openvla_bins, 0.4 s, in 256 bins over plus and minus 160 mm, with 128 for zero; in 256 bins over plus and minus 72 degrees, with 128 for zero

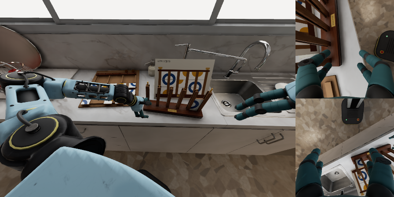R 306 60 246, 0 66 75, -85 -39 34, 112, tips 19 -66 131, 19 66 131, -19 66 131, -19 -66 131. L -11 69 619, 49 41 77, -24 91 -33, 67, tips 18 42 131, 19 -42 131, -19 -41 131, -19 41 131. Base. Head 32 49. Camera 1532, 0 -66 -75

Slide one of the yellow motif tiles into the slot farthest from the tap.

128 128 128 128 128 128 255 128 128 128 128 128 128 128 128 128 128 128 128 48 90 161 109 125 114 153 128 128 128 128 128 128 128 128 128 128 128 128 128 128 128 128 128
